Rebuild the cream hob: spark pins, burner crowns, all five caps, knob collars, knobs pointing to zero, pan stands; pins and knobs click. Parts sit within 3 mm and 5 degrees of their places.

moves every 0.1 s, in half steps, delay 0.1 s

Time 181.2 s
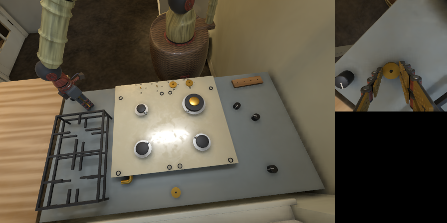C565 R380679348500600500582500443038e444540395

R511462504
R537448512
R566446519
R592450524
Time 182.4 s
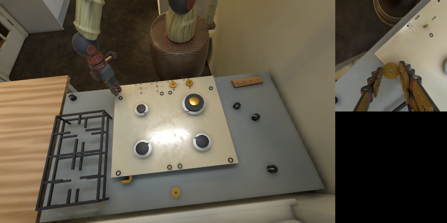C565 R427659360499600500583500444038e476513409

R609484529
R605492528
R596502528
R571512520
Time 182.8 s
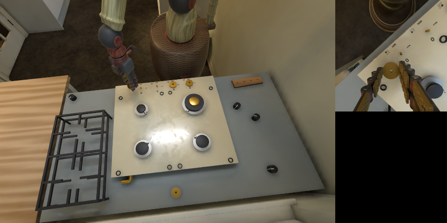C565 R446657365499600499583500445038e489507416

R541518511
R517514505
hold
hold
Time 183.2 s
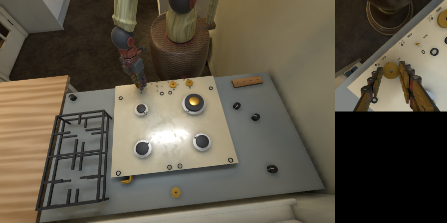C565 R456660368500600500583500445038e493507417

hold
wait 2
R502498502
R504496501
hold
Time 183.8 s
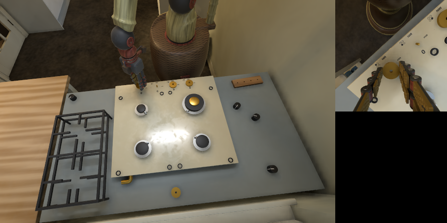C565 R456660368500600499583499444038e492507417

R502496502
hold
hold
R501504504
R501510504
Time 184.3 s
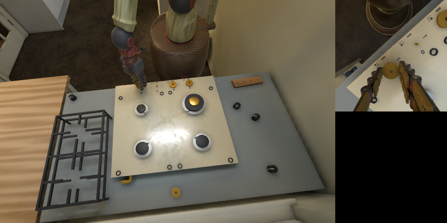C565 R457660368500600499583499445038e493507417

R501512504
R501506504
R501504504
R500504502
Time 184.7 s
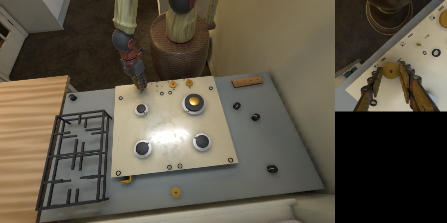C565 R456663368500600500583499445038e491508416

hold
R500500502
hold
hold
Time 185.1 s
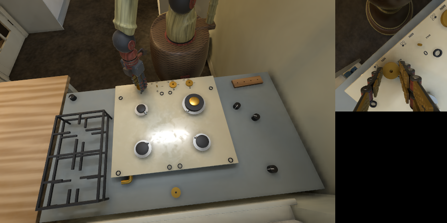C565 R456664368500600500583499444038e491508415

R502504502
R502512502
R502516502
R500512502
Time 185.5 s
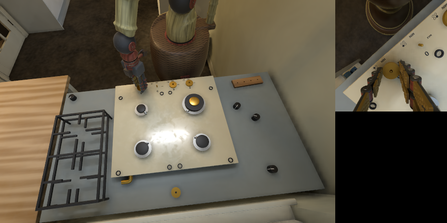C565 R456666368500600500583499445038e490509414

R500506502
hold
hold
R503500504500500500515
hold
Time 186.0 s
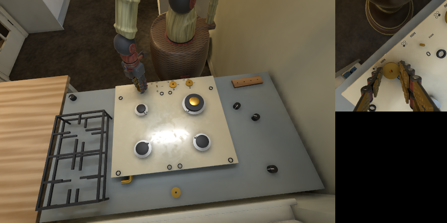C565 R456667368500600500583499444038e489510413

hold
hold
hold
hold
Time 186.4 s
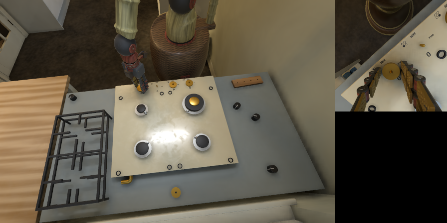C565 R456668368500600500583499444048e489510412

hold
hold
R500478502500500500505
R502460500
R507438482500498502500
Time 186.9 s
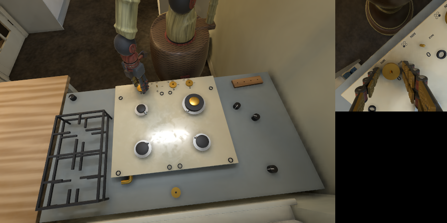C565 R456667368501600500583499444053e489510413

R516432463500496500500
R526442430500492500500
R534466407500488500500
R540484393500484500500
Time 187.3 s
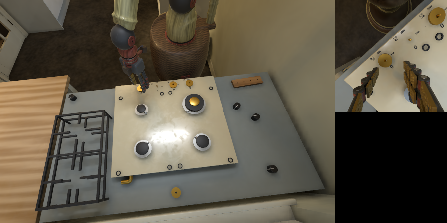C565 R459655361500600499585500447058e495505416

R540490391500484498500
R540494393500484498500
R540496393498484498500
R540496393498482498500
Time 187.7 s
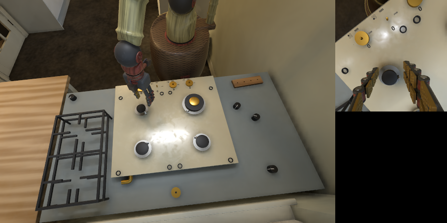C565 R467653338500600501590501456058e496508404

R540496393498482498500
R540498393498482498500
R540498393498484500500
R540498393498484500500
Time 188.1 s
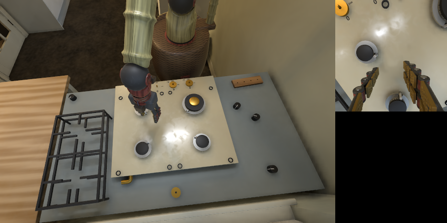C565 R475652316500600501595500468058e497514391

R540498391496484499500
R540500393498482498500
R540502393498482500500
R540508393498482500500
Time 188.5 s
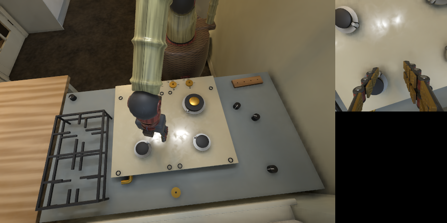C565 R483653294500600501598500479058e499522376

R538512396498484498500
R538516396498484498500
R536520396496484501500
R539524398496484501500
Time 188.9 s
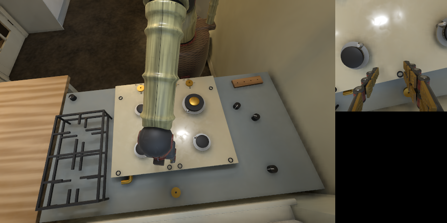C565 R491655271500600501600500491058e502534361

R537526400498484500500
R536534406498486498500
R530542416498490498500
R524540439496494501500
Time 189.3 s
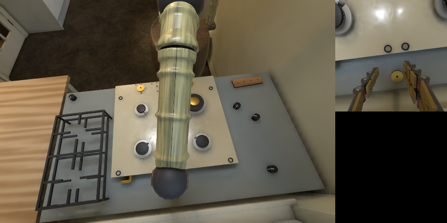C565 R498661250500600501600500502058e505552347

R515530461
R507514484
R502502498498500498500
hold
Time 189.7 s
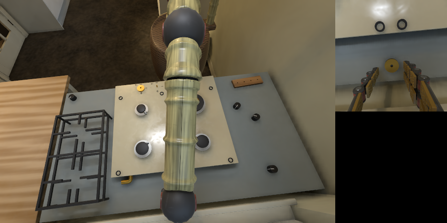C565 R502669240500600500600500505058e507564340

hold
R500508502
R502520502
R502530502
